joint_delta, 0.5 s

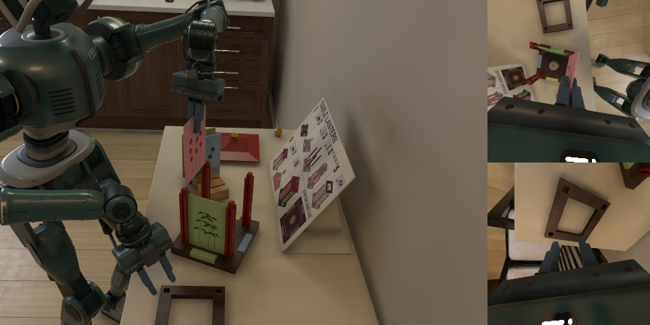R joints 87 51 -99 97 -109 62 -102, 554 -245 126, 38 6 -93, 39 89 22, 36. L joints 114 23 -92 87 -65 84 -17, 468 17 353, 4 -24 -97, -99 -13 0, 2. Torso joints 414. Base. Camera 981 -742 895, -37 73 -57, 88 48 5

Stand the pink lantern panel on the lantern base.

L494502497505495494501498 B500500500
